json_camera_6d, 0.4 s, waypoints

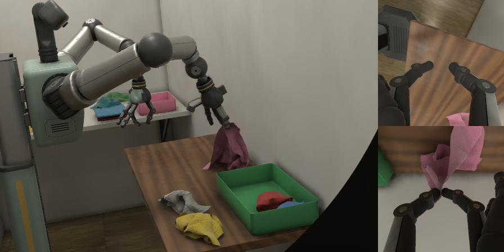R 129 -6 1836, 44 83 35, -32 -22 92, 0, tips 0 -10 144, 23 86 141, 0 8 145, -23 90 139. L -195 -19 2201, 9 96 27, 88 -20 42, 25, tips 0 22 145, 23 -102 129, 0 -20 146, -23 -100 131. Base. Camera 686, -9 -96 -27
{"right": {"position": [0.129, -0.006, 1.836], "rotation": [-0.838, 0.519, -0.166, -0.317, -0.216, 0.924], "gripper": 0.000, "thumb": [0.000, -0.010, 0.144], "index": [0.023, 0.086, 0.141], "middle": [0.000, 0.008, 0.145], "ring": [-0.023, 0.090, 0.139]}, "left": {"position": [-0.195, -0.019, 2.201], "rotation": [-0.458, -0.203, 0.866, 0.885, -0.200, 0.421], "gripper": 0.025, "thumb": [0.000, 0.022, 0.145], "index": [0.023, -0.102, 0.129], "middle": [0.000, -0.020, 0.146], "ring": [-0.023, -0.100, 0.131]}, "base": [0.000, 0.000, 0.000]}

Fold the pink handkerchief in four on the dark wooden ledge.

{"right": {"position": [0.125, -0.011, 1.836], "rotation": [-0.836, 0.525, -0.161, -0.318, -0.223, 0.921], "gripper": 0.000, "thumb": [0.000, -0.007, 0.143], "index": [0.023, 0.086, 0.140], "middle": [0.000, 0.004, 0.144], "ring": [-0.023, 0.093, 0.137]}, "left": {"position": [-0.195, -0.019, 2.201], "rotation": [-0.458, -0.202, 0.866, 0.885, -0.200, 0.422], "gripper": 0.024, "thumb": [0.000, 0.022, 0.145], "index": [0.023, -0.102, 0.129], "middle": [0.000, -0.021, 0.146], "ring": [-0.023, -0.104, 0.128]}, "base": [0.000, 0.000, 0.000]}
